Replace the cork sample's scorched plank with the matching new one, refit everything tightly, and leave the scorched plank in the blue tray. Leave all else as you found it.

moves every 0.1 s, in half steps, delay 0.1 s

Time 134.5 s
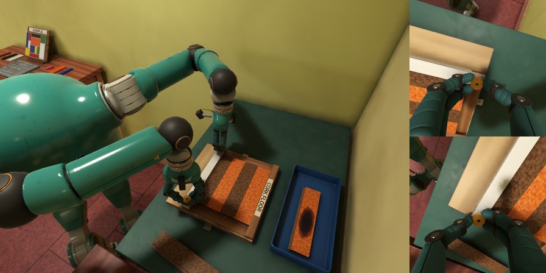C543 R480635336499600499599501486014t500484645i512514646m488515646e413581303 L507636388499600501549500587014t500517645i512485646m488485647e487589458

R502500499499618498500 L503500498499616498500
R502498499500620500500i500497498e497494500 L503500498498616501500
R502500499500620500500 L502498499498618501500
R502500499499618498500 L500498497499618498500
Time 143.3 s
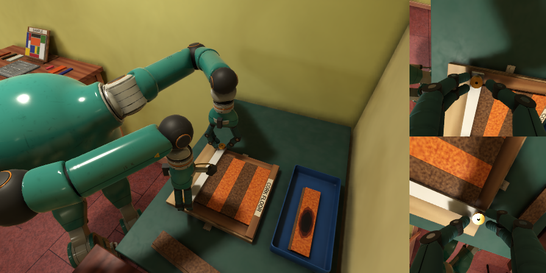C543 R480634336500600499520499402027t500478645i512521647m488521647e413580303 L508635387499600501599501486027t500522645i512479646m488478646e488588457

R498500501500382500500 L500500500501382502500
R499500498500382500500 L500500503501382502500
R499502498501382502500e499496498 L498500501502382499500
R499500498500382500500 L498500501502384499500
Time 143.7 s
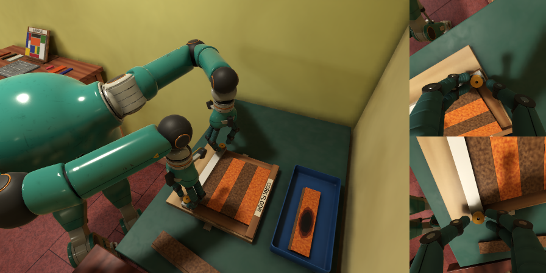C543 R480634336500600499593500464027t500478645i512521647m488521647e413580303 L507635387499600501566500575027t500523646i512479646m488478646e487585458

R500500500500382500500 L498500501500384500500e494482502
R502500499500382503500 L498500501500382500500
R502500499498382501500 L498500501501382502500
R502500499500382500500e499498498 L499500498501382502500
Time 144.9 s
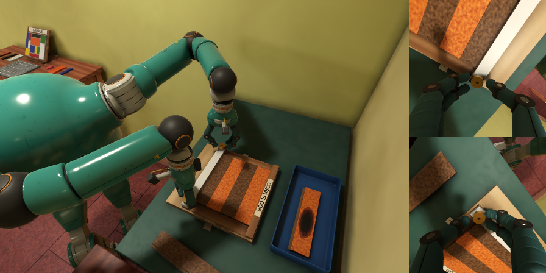C543 R481634335500600499444501583027t500478645i512521647m488521647e414581303 L507635387499600500403499477027t500523646i512479646m488478646e486578458

R501502502501382502500e500498503 L500502497501382502500e503498498
R501504502500382500500 L502504499502384499500e504514499
R501504502500382500500 L500504500502384499500
R500506503500386500500t500503500i500496500m500496500 L502504499500386500500t500496500i500503500m500503500
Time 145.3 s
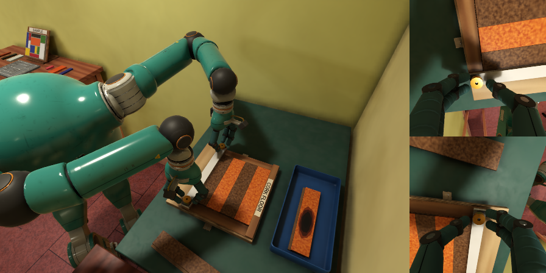C543 R481634335500600499400500510027t500478645i512521647m488521647e414582304 L507635387499600501455500411027t500523646i512479646m488478646e486579458

R498504501500420500500t500504500i500494500m500495500 L502504499500420500500t500494500i500504500m500505500
R500500500500458500500t500504500m500495500 L500502500500458500500i500504500
R500500500500484500500t500501500i500499500m500499500 L500500500500484500500t500499500i500501500m500501500
R500500500t500504499i500497499m500497499 Lt500496498i500502499m500503499
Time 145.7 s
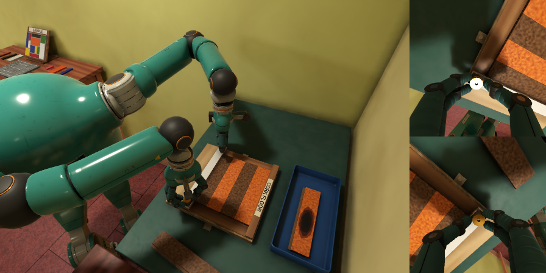C543 R481635336500600499405500470018t500481645i512517647m488517647e414582303 L507636387499600500493500400018t500518646i512482646m488482647e486578458

Rt500506498i500494498m500494498 Lt500493498i500504499m500505499
Ri500495498m500495498 Lt500496499i500503500m500503500
R500500500500506500500t500505498 L500500500500506500500t500496499i500503500m500504499
R500500500500544500500t500506498i500496498m500495498e501494502 L500500500500544500500t500494498i500504499m500505498
R500500500500590500500i500495499 L498500501500590500500m500506498
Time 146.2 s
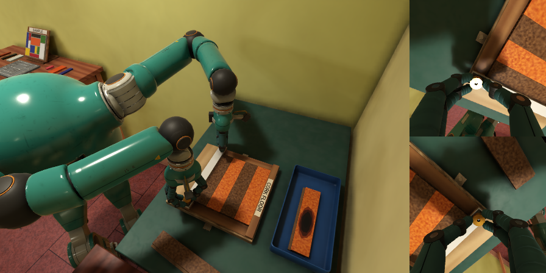C543 R481635336500600499403500475015t500483645i512515646m488516646e414582304 L507636387499600500488500401016t500516645i512484646m488483647e486578458

R502498499500612500500m500494499 L498500501500612500500t500492497i500506498m500506498
R502498499500618500500t500507498e498494501 L498500501500616500500
R500500500499618498500t500505498i500495498m500494498 L501500502498618501500
R500500500499618498500t500506498i500494498 L501500502498618501500m500506498
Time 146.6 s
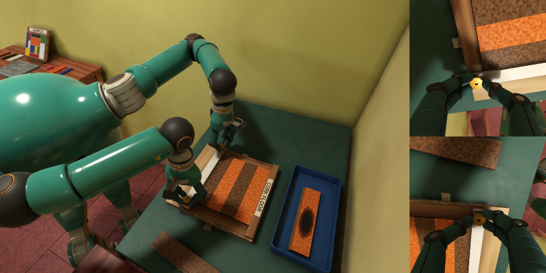C543 R481635335499600499416500555014t500484645i512515647m488516647e414581304 L507636387499600501419500442014t500516645i512485646m488484646e487582458

R499500498502618499500t500507497i500493497m500493497 L501500502497618500500t500491497i500506498m500507498
R500500500502618499500t500509497 L501500502499618498500t500490496e500512500
R500500500499618498500m500493498e499492498 L501498502500618500500i500506498
R500498500499618498500 L503498500500618500500
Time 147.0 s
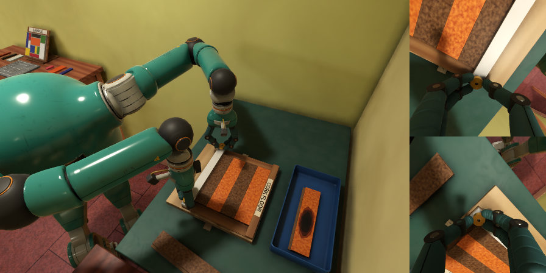C543 R480635335500600499489501599014t500484645i512514646m488515646e413582303 L507636387499600501403499525014t500516645i512485646m488485646e487585458

R500498500500618500500 L503500500498618501500m500506498
R500500500500618500500 L503500500498618501500t500491497
R500500500500618500500 L503500500498618501500i500505498m500505498e502510499
R500500500499620498500e499496498 L503498500499618498500
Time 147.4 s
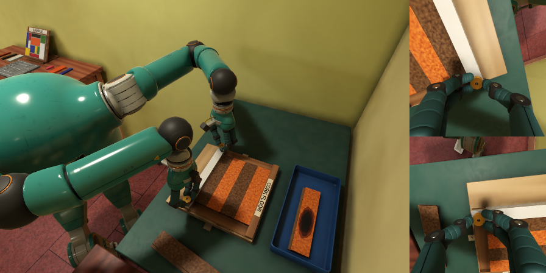C543 R480635335499600499569501572014t500484645i512514646m488515646e413582303 L507636388498600501458498591014t500516645i512485646m488485646e487588458

R500500500499618498500 L503498500499618498500t500492497
R500498500499612498500 L502500499498614501500
R502500499500574500500 L502500499500574500500
R502500499500530500500t500506498i500496499m500495498 L502498499500528500500
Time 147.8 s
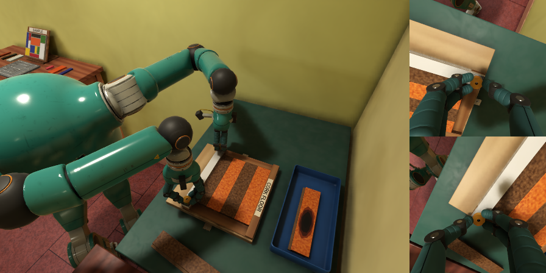C543 R480635336500600498600500498014t500484645i512514646m488515646e414582303 L507636388499600501539500592014t500516645i512485646m488485646e488590457

Rt500505498i500497499m500496498
Rt500506498i500496499m500495498
R500500497500504500500i500497499m500496498 L500500500500506500500
R499500498500544500500t500508497i500495499m500494498e499492498 L502500499500544500500e498476501
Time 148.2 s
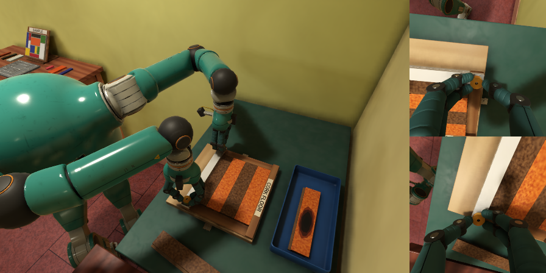C543 R480635336499600499600500491014t500483645i512514646m488515646e413582303 L507636388499600501544500590014t500516645i512485646m488484646e488590457

R500498500500590500500t500509496i500494498m500493498 L500498497500590500500e498470501
R500500500499612498500 L500498497497612500500
R502500499499618498500t500509497i500493498 L500500497498618501500
R502498499499618498500m500492497 L500500497500618500500
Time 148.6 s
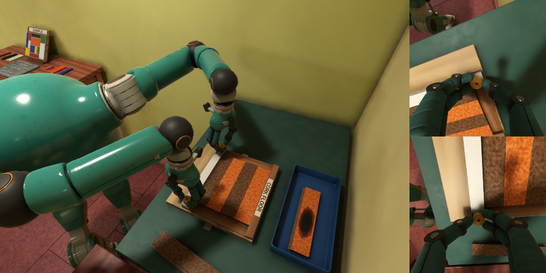C543 R480635336500600498574499433014t500484645i512514646m488515646e414581303 L508636387499600501590501544014t500516645i512485646m488484646e488588457

R502500499502618499500e500492500 L500498497500618500500
R500500500502618499500 L499498498498618501500e498488501
R500500500499614498500t500507498i500497499m500495499 L499498498498612501500e497478502
R500498500500574500500t500506498 L499498498499574498500t500491497i500507498
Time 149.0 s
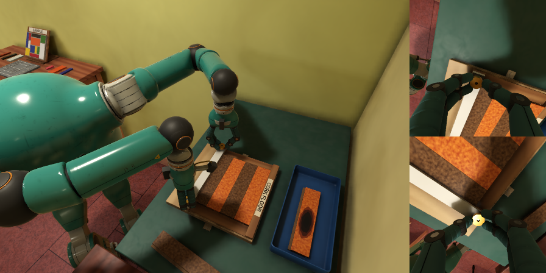C543 R481635336500600499495499400014t500483645i512514646m488515646e413580303 L508636387499600501591502460014t500516645i512485646m488484646e488587457

R500498500500528500500t500504498i500499499m500497499 L500500500499530498500
R500500500t500503499i500499500m500497499
Rm500498499 L500498500t500492497i500506498
Rm500497499 Lt500493498
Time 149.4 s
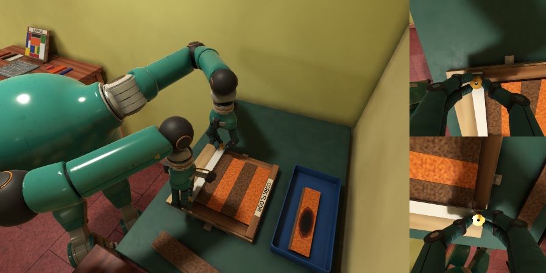C543 R481635336500600499473499404015t500483645i512515647m488516647e413580303 L508636387499600501580501440014t500516646i512484646m488484646e488588457

Ri500498499 Lm500505499
Rt500502499i500499499m500498499 Lt500496499i500503499m500503499
R500500500500502500500t500501500i500500499m500499500 Lt500499500i500501500m500501500
Rt500499500i500502500m500501500 Lt500501500i500499500m500499500
Rt500497500i500503500m500503500 Lt500503500i500497500m500497500
Rt500496500i500504501m500504500 Lt500504499i500496499m500496499
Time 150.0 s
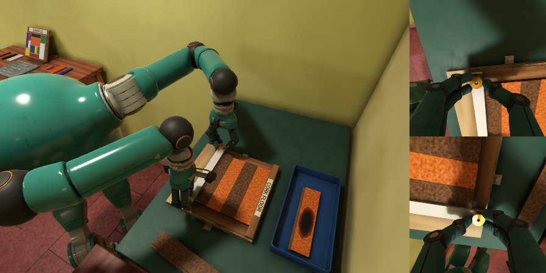C543 R481635336500600499472499404019t500481645i512517647m488518647e414580303 L508636387499600501580501440019t500518646i512482647m488482647e488588457

Rt500495500i500506500m500505500 Lt500504499i500496499m500496499
R500500500500498500500t500498500 Lt500504500i500497500m500498500
Rt500499500
Ri500501500 Lm500499500
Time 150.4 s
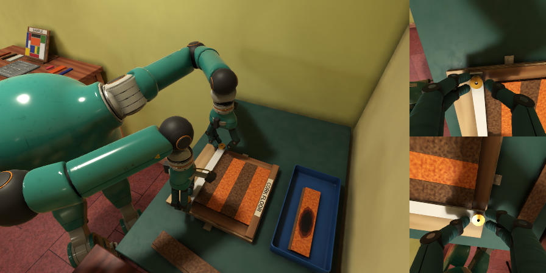C543 R481635336500600499473499404027t500477646i512522647m488522647e414580303 L508636387499600501580501440026t500522646i512479646m488479646e488588457

R498500501500478500500 L500500500501478502500m500499500
R498498501500432500500 L500498500501432502500
R499494498500398500500 L501496502500396500500
R499494498501386502500 L500494503500384500500e492480506
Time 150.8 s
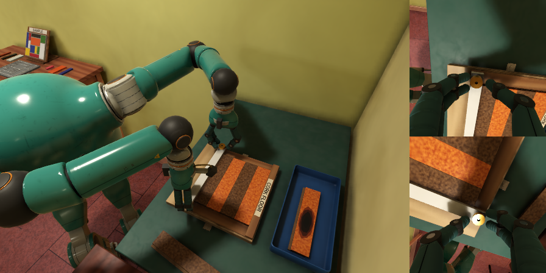C543 R480634336500600499517499401027t500477646i512522647m488522647e413581303 L508635387499600501598501480027t500522646i512479646m488478646e488586457

R497496500500382503500 L500496503500384500500
R498500501500382500500e499496498 L500498503502382499500
R500502500500382500500 L500500500502382499500
R499502498500382500500 L500502500500382500500
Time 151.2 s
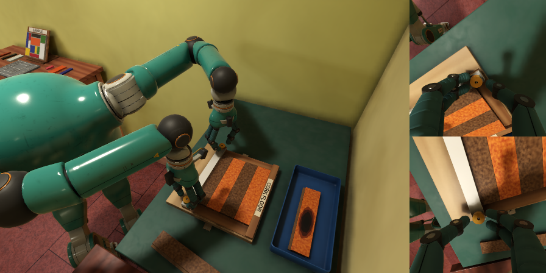C543 R480634336500600499591500460027t500477646i512522647m488522647e413580303 L508635387500600501571500571027t500522646i512479646m488478646e487582458

R499504498501382502500 L498506501501382502500
R500504497501382502500e499498498 L498504501500382500500
R502504499500402500500t500505500i500495500m500494500 L497504500500402500500t500495500i500504501m500504501
R502500499500440500500 L498502501500440500500
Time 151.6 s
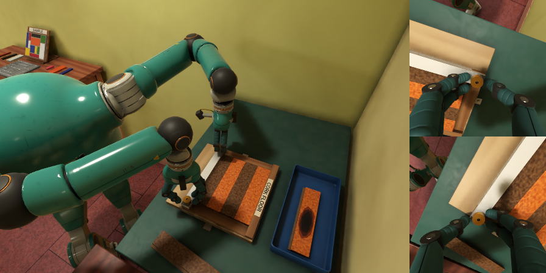C543 R480635335500600499596500530025t500478646i512521647m488521647e413581302 L507636388499600501507499600025t500522646i512479647m488479647e486580458

R500500500500472500500t500505500i500495500m500494500 L500500500500472500500t500494500i500505500m500505500
Rt500502499i500498499m500497499 Lt500498499i500502499m500502499
Rt500505498i500496499m500496498 Lt500495498i500504498m500504498
Rt500508497i500494498m500494498 Lt500492497i500506498m500506498
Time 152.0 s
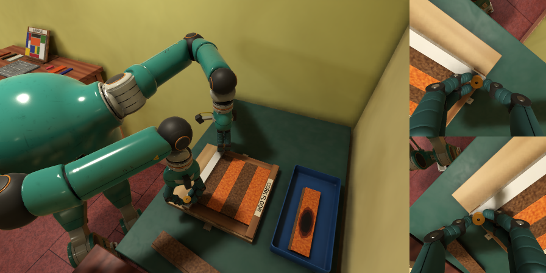C543 R480635335500600499591500541015t500483645i512516646m488515646e413581302 L507636388499600501494499600016t500517645i512484646m488485646e486580458

Rt500508497 Lm500505499
Rt500508497 L502500499500522500500t500490496i500507498m500506498
Ri500495498m500495498 L502500499500568500500e502502499
L502500499498604501500t500491497i500507498
L502498499498616501500m500504499
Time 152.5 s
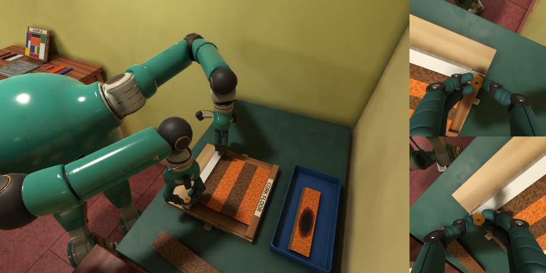C543 R480635335500600499591500541014t500483645i512515646m488514646e413581302 L508636388499600500538500593014t500516645i512484646m488486645e486581458

L502500499500618500500
L500500500500618500500i500508497e505510496
L499500498500618500500t500491497i500510497m500505499
L500500500500618500500t500490496i500511496m500506498
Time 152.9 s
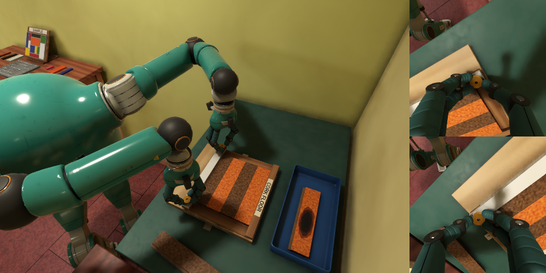C543 R480635335500600499591500541014t500483645i512515646m488514646e413581302 L508636387499600501595501531013t500515645i512483647m488487645e487584458

L498500501500598500500t500489496
L500502503500552500500t500491496i500510496m500502499
Lt500492497i500510497m500500499
Lt500493497m500499500
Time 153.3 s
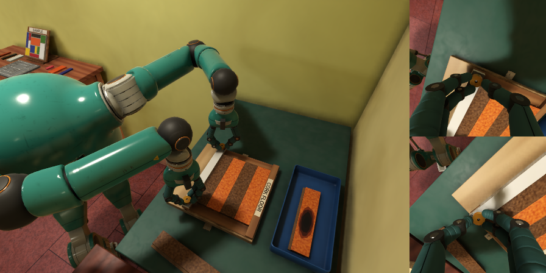C543 R480635335500600499591500541014t500483645i512515646m488514646e413581302 L508635386499600500599501486012t500515645i512482647m488489645e488586457

Li500511496
R500500500500510500500t500514494i500489496m500490496 L499502506500510500500t500486494i500517493m500505498e495496504
R500500500500534500500t500525488i500481492m500481492 L499502506500534500500t500476488i500525489m500513495e495496504
R501500502500554500500t500530483i500476489m500476489 L499502506502554499500t500471483i500529486m500517492
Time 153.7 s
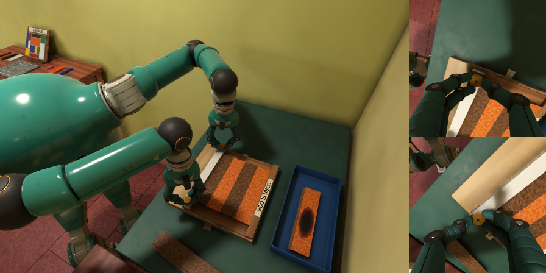C543 R480635335500600499595500531012t500485644i512514646m488514646e413581302 L508635386499600500597501475010t500513644i512482647m488490644e487586458

R501500502500560500500m500476488 L500502507503560500500i500530486
R501500502500550500500 L502504506503550500500t500477487i500527488m500516492
R502502499498526501500t500525486m500476488 L503504508503526500500t500478487
R500506500498508501500t500523487 Lt500479488i500526489m500515492
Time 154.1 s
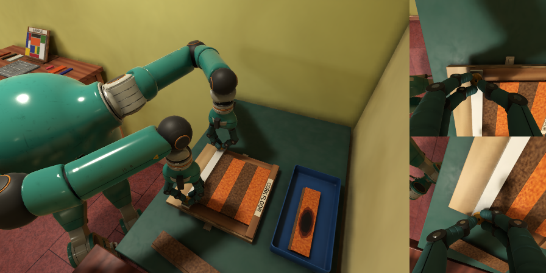C543 R480634336500600499600500498004t500491642i512512645m488513645e413581303 L507635386499600500583501444002t500508642i512483647m488493644e488587457

Lt500481489i500525490m500513493
Lt500482490i500523490m500512493
R500506500500512500500 Lt500483491i500522491m500511494
R500506500499536498500 Lt500484491m500510494
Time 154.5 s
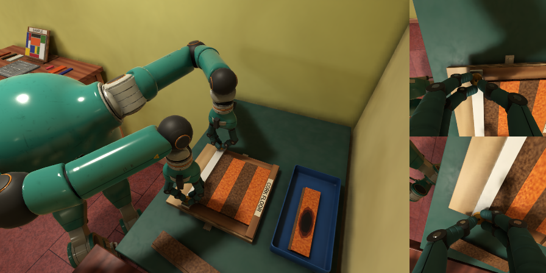C543 R480634336500600499600500490004t500491642i512512645m488513645e413581303 L507635386499600500583501444002t500508642i512483647m488493644e488587457

R500506500499554498500 Lt500484492i500521492
R500506500500560500500e502498499 Lm500509495
R500506500500550500500
R500506500498526501500
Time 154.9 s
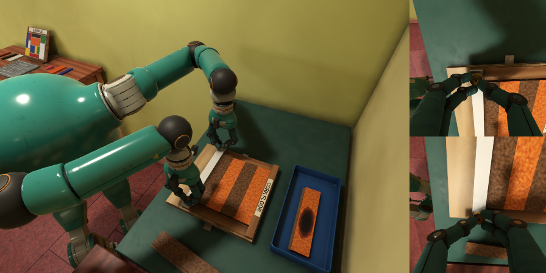C543 R480634336500600500590500457004t500491642i512512645m488513645e413581303 L507635386499600500583501444002t500508642i512483647m488493644e488587457

R500506500498508501500 Lt500485493
Li500521492
Lt500486493i500520492
R500506500500512500500 Lt500487494i500520493m500508496
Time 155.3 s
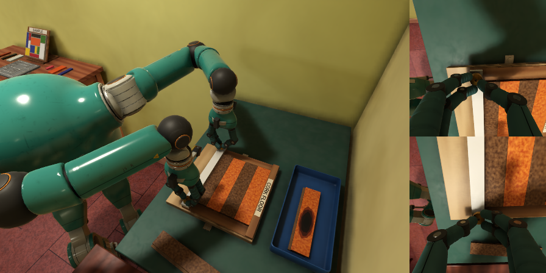C543 R480634336500600499589500454004t500491642i512512645m488513645e413581303 L507635386499600500583501444002t500508642i512483647m488493644e488587457

R500506500500536500500 Li500519493
R500506500498554501500t500522487i500480490m500478490
R500506500498562501500 Lt500488494m500507496
R500506500497552500500 Lt500489495i500518494
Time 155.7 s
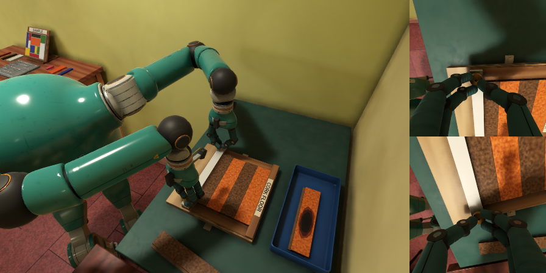C543 R480634336500600499568500427004t500491642i512512645m488512645e413581303 L507635386499600500583501444002t500508642i512483647m488493645e488587457

Li500517494m500506496
R500506500500508500500 Lt500490496m500506497
Lm500505497
Rt500521488m500480490 Lt500491496
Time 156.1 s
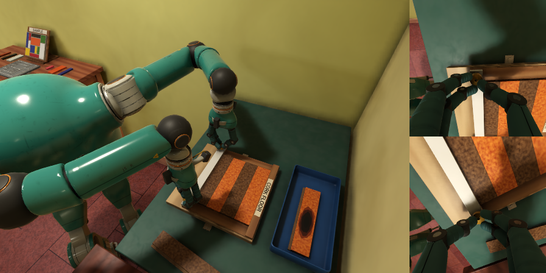C543 R480634336500600499560499420004t500491642i512512645m488512645e413581303 L507635386499600500583501444002t500508642i512483647m488493645e488587457

Rt500519489i500483491m500482491 Lt500495498i500509497m500503498
R500506500498504501500t500508496i500492496m500491496 L503506508501500502500t500499500i500501500m500500499
Rt500493502i500504500m500504500 Lt500501500i500499500m500498500
R501506502498500501500t500487503i500510501m500510501 Lt500503500i500498500m500497500
Rt500485504i500511502m500512502 L503506508503498500500t500505500i500497499m500495500
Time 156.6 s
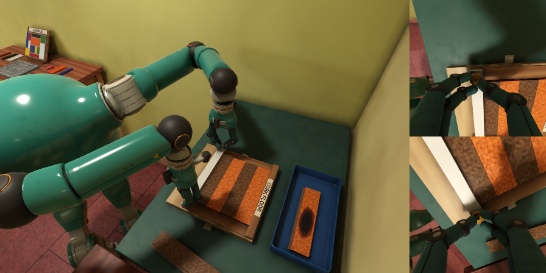C543 R480634336500600498559499419009t500489642i512515645m488515645e413581303 L507635386499600500583501444004t500508642i512480648m488493644e488587457

R500506503501500502500t500484504m500508501 Lt500510502i500494499m500488501
R498506504501502502500t500483505i500503501m500503501 L503504508502500499500t500514503m500484502
R500504503t500492502 Lt500517505i500499500m500481504
Rt500501500i500499500 Lt500512503i500502500m500480504
